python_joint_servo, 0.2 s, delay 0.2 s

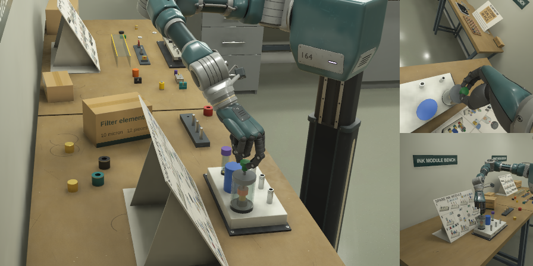R joints 100 35 -113 105 -64 39 145, 465 34 164, -2 0 -100, 0 100 0, 15, tips 15 31 124, 24 61 125, 5 62 125, -10 43 56, -22 41 51. Torso joints 760. Base. Camera 1503 671 803, -72 -54 -43, -61 79 5
arm.servo_j([1.737, 0.603, -1.965, 1.826, -1.122, 0.680, 2.527])
arm.gripper.move(0.015)
arm.move_thumb(0.015, 0.031, 0.124)
arm.move_index(0.024, 0.061, 0.125)
arm.move_middle(0.005, 0.062, 0.125)
arm.move_ring(-0.010, 0.043, 0.056)
arm.move_little(-0.022, 0.041, 0.051)
torso.move(0.760)
base.move(0.000, 0.000, 0.000)

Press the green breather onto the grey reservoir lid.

arm.servo_j([1.714, 0.603, -1.965, 1.815, -1.119, 0.674, 2.510])
arm.gripper.move(0.001)
arm.move_thumb(0.016, 0.049, 0.118)
arm.move_index(0.022, 0.051, 0.122)
arm.move_middle(0.005, 0.053, 0.121)
arm.move_ring(-0.010, 0.044, 0.056)
arm.move_little(-0.021, 0.041, 0.051)
